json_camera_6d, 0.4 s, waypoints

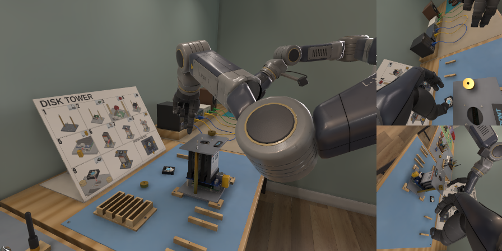R 193 -52 765, -36 76 54, -68 18 -71, 33, tips 15 23 124, 24 71 125, 6 71 125, -10 40 66, -22 39 59. L 3 4 674, -8 96 28, 6 29 -96, 35, tips 15 -22 124, 24 -71 126, 6 -72 126, -10 -41 65, -22 -39 60. Base. Camera 362, 2 -96 -27
{"right": {"position": [0.193, -0.052, 0.765], "rotation": [0.634, 0.629, -0.449, -0.682, 0.182, -0.708], "gripper": 0.033, "thumb": [0.015, 0.023, 0.124], "index": [0.024, 0.071, 0.125], "middle": [0.006, 0.071, 0.125], "ring": [-0.010, 0.040, 0.066], "little": [-0.022, 0.039, 0.059]}, "left": {"position": [0.003, 0.004, 0.674], "rotation": [0.995, 0.063, 0.078, 0.057, 0.287, -0.956], "gripper": 0.035, "thumb": [0.015, -0.022, 0.124], "index": [0.024, -0.071, 0.126], "middle": [0.006, -0.072, 0.126], "ring": [-0.010, -0.041, 0.065], "little": [-0.022, -0.039, 0.060]}, "base": [0.000, 0.000, 0.000]}

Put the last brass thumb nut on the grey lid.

{"right": {"position": [0.194, -0.052, 0.765], "rotation": [0.634, 0.630, -0.449, -0.682, 0.182, -0.708], "gripper": 0.033, "thumb": [0.015, 0.023, 0.124], "index": [0.024, 0.070, 0.125], "middle": [0.006, 0.071, 0.125], "ring": [-0.010, 0.040, 0.066], "little": [-0.021, 0.039, 0.059]}, "left": {"position": [-0.105, 0.112, 0.656], "rotation": [0.862, -0.041, 0.505, 0.496, 0.266, -0.826], "gripper": 0.035, "thumb": [0.015, -0.022, 0.124], "index": [0.024, -0.071, 0.126], "middle": [0.006, -0.072, 0.126], "ring": [-0.010, -0.040, 0.066], "little": [-0.021, -0.039, 0.060]}, "base": [0.000, 0.000, 0.000]}
